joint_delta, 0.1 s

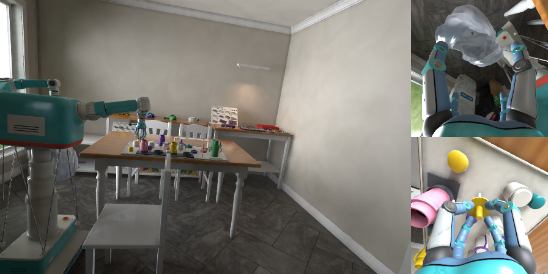R joints 68 101 -76 103 102 -74 38, 390 -523 107, -1 0 -100, 93 -36 -1, 30, tips 0 -22 123, 22 0 123, 0 22 123, -22 0 123. L joints 98 52 -65 110 -73 98 -9, 397 135 247, 0 0 -100, 0 -100 0, 126, tips 0 73 123, 73 0 123, 0 -73 123, -73 0 123. Torso joints 357. Base. Camera -1403 -840 509, 98 -12 -19, -10 -99 12

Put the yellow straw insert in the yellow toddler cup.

R499500500501499501500499t500501500i499500500m500499500r501500500 B500500500
